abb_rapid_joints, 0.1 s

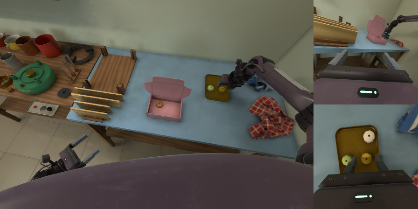R joints 43 53 -53 59 -51 -23 93, 587 -468 46, 34 -9 -94, -28 -96 0, 56. L joints -34 56 -22 84 6 60 -135, 320 288 52, 65 -76 -7, -72 -64 26, 110. Torso joints 825. Base. Camera 120 -7 719, 49 -5 -87, -11 -99 0
T_ROB_R: MoveAbsJ [43.3,52.9,-53.3,59.4,-51.1,-22.6,92.5], vmax, fine, tool0;
T_ROB_R: g_MoveTo 56.0;
T_ROB_L: MoveAbsJ [-34.2,55.6,-22.1,83.5,5.8,59.5,-134.7], vmax, fine, tool0;
T_ROB_L: g_MoveTo 110.0;
Set_torso [824.6];
Set_base [0.0,0.0,0.0];

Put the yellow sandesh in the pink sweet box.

T_ROB_R: MoveAbsJ [42.6,51.1,-53.9,56.2,-48.5,-21.7,90.5], vmax, fine, tool0;
T_ROB_R: g_MoveTo 56.5;
Set_base [0.2,0.0,0.0];
